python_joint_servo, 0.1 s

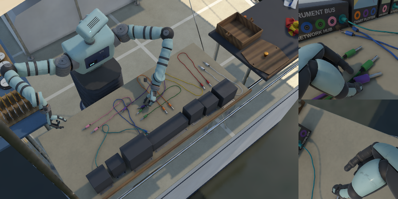R joints 96 131 -80 124 -88 63 -75, 436 -419 219, 56 66 -50, 17 -68 -71, 18, tips 13 18 105, 13 61 105, 5 37 62. L joints 99 68 -110 109 -138 0 -75, 521 94 24, -21 -66 -72, -95 30 0, 11, tips 13 -23 104, 13 -55 105, 6 -37 63. Torso joints 170. Base. Camera 1358 -446 1628, -45 31 -84, 61 80 -3
right.servo_j([1.673, 2.285, -1.391, 2.169, -1.539, 1.100, -1.317])
right.gripper.move(0.018)
right.move_thumb(0.013, 0.018, 0.105)
right.move_index(0.013, 0.061, 0.105)
right.move_middle(0.005, 0.037, 0.062)
left.servo_j([1.722, 1.192, -1.917, 1.904, -2.408, -0.002, -1.316])
left.gripper.move(0.011)
left.move_thumb(0.013, -0.023, 0.104)
left.move_index(0.013, -0.055, 0.105)
left.move_middle(0.006, -0.037, 0.063)
torso.move(0.170)
base.move(0.000, 0.000, 0.000)

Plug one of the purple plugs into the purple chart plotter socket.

right.gripper.move(0.019)
right.move_index(0.013, 0.061, 0.106)
left.servo_j([1.653, 1.174, -1.848, 1.902, -2.434, 0.043, -1.344])
left.gripper.move(0.006)
left.move_thumb(0.013, -0.025, 0.104)
left.move_index(0.013, -0.052, 0.105)
